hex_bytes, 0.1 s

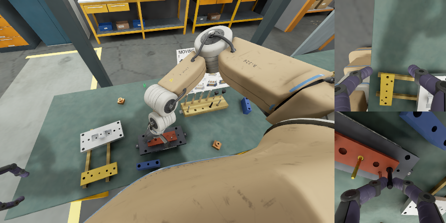R -79 538 204, -27 96 8, -74 -15 -66, 4, tips 0 -11 145, 0 9 146. L -492 460 4, 0 100 0, -41 0 91, 59, tips 0 38 146, 0 -38 146. Base. Head -24 56. Camera 632, 0 83 56, 100 0 0

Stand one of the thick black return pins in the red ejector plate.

8077FB8098188167FDFFF80080080080080080080080080080080080088C800800800800800800800800800800800
